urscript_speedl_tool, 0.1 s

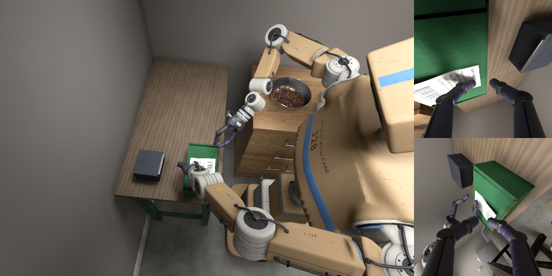R 78 855 452, -62 56 -55, 65 76 5, 15, tips 0 -16 146, 0 16 146. L -48 905 373, -21 80 56, -95 -30 6, 25, tips 0 21 146, 0 -21 147. Base. Camera 1856, 3 87 49, 100 -3 0

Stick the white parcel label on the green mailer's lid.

speedl(in_tool([0.059, -0.034, -0.053, -0.12, -0.10, -0.02]), a=5) # right
rq_move(225) # right
set_thumb([0.000, 0.000, 0.000]) # right
set_index([0.000, 0.000, 0.000]) # right
speedl(in_tool([0.000, 0.000, 0.000, 0.00, 0.00, 0.00]), a=5) # left
rq_move(175) # left
set_thumb([0.000, 0.000, 0.000]) # left
set_index([0.000, 0.000, 0.000]) # left
set_base([0.000, 0.000, 0.00])
